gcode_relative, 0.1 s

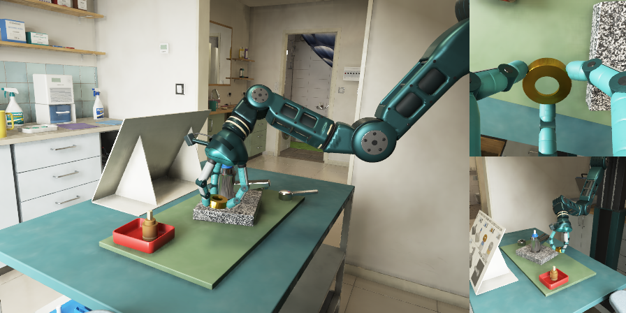R 578 166 104, 16 5 -99, -34 -93 -10, 45, tips 0 -32 152, 26 15 152, -27 15 152. Camera 266 819 371, 38 -90 -22, -92 -39 4

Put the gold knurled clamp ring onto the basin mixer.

G91 G1 X3.1 Y-10.1 Z14.2 A0.3 B-3.0 C1.3 S30.5
